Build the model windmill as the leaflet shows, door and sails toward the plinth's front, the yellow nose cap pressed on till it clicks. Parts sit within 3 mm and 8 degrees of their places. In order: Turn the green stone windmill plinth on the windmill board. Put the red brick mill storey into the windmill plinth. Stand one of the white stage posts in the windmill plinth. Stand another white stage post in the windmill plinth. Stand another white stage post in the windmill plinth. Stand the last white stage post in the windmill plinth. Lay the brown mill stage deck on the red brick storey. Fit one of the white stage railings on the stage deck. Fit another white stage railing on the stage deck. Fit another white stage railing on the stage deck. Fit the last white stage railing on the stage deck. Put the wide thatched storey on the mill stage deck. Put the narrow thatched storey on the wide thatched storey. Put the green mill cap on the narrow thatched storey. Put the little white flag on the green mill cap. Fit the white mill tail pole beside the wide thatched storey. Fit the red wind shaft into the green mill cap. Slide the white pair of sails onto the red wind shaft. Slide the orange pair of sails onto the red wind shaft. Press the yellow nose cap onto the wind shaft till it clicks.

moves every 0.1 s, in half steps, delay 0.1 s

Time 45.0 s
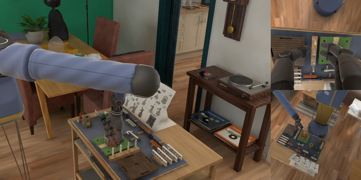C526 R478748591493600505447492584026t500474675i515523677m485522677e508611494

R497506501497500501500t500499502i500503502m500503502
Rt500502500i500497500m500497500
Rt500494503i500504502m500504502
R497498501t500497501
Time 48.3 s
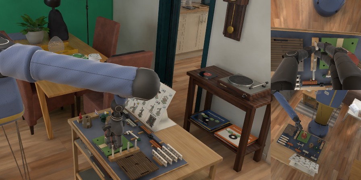C526 R479755592492600504447493585000t500489675i515512678m485504676e508615498

R457440537e506476536
R430452563e511484574
R414464581500498500500e512488601
R417476590
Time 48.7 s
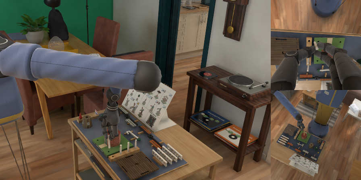C526 R470743599492600504447493585000t500489675i515512678m485504676e510610506

R434478598
R455486606500498500500e497502617
R473490615500498500500e492500619
R490494620e487504611
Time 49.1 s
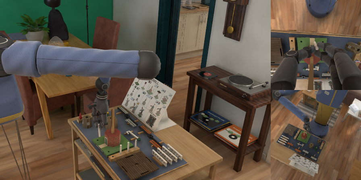C526 R457739617492600503446493584000t500489675i515512678m485504676e511609532

R507500616e485506594
R531506596502498501500
R556514569
R584522534
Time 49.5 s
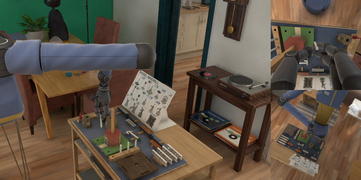C526 R458740644492600503445493583000t500489675i515512678m485504676e508610553

R600530509501498498500e503510483
R585538498e502514485
R554540500e501520491
R522534499
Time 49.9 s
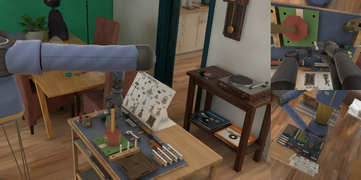C526 R477747649491600503444493583000t500489675i515512678m485504676e508612553

R503524499
hold
R497502498
Rt500504499i500492497
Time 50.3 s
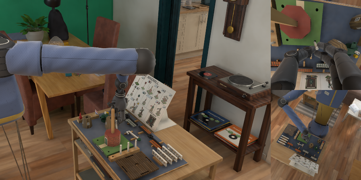C526 R480753649492600503444493583000t500489675i515512678m485504676e507615553

hold
hold
hold
R497500501502500501500
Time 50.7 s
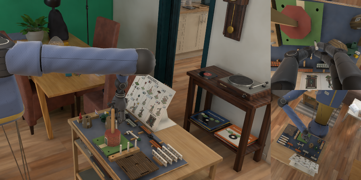C526 R480753649492600503444493583000t500489676i515512678m485504676e507616553

R498504499503500502500
R498510499505500503500
R498512499
R496516500
